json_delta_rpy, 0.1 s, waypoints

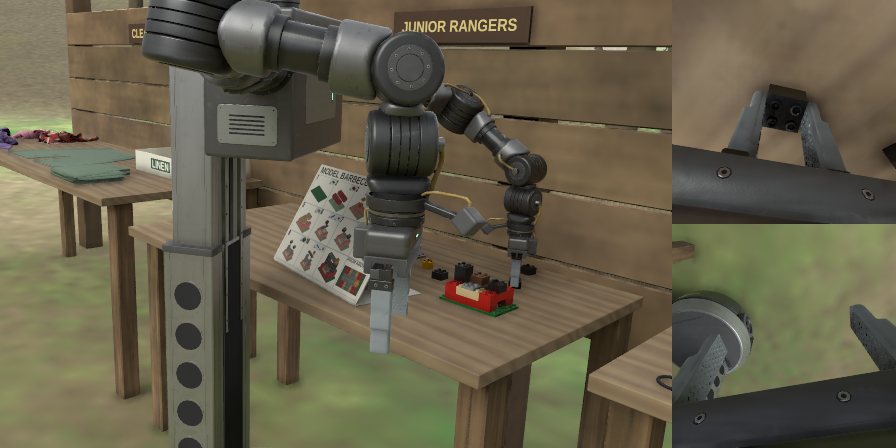R 396 -595 253, 0 0 -100, 0 -100 0, 110. L 551 390 19, 0 0 -100, 5 100 0, 31. Base. Camera 516 -1319 541, -25 94 -23, 97 26 3

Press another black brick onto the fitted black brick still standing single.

{"right": {"position": {"x": 0.0, "y": 0.1, "z": 0.1}, "rotation": {"roll": 0.0, "pitch": -0.1, "yaw": -0.2}}, "left": {"position": {"x": -1.2, "y": -7.8, "z": 23.2}, "rotation": {"roll": 0.0, "pitch": 0.1, "yaw": -0.7}, "grip": 0.00}}
